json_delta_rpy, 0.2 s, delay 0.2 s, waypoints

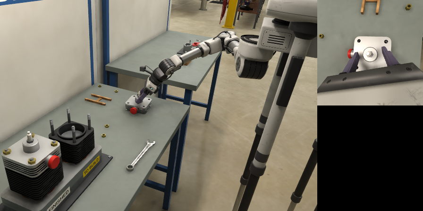R 739 -30 59, 54 19 -82, 33 -94 0, 66. Base. Camera 241 1099 695, 28 -83 -48, -93 -36 8

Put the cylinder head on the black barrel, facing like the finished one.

{"arm": {"position": {"x": -0.1, "y": -0.1, "z": 0.5}, "rotation": {"roll": -0.7, "pitch": 0.2, "yaw": 0.0}, "grip": 0.23}, "base": {"forward": -0.3, "left": -0.3, "turn_left": 0.0}}
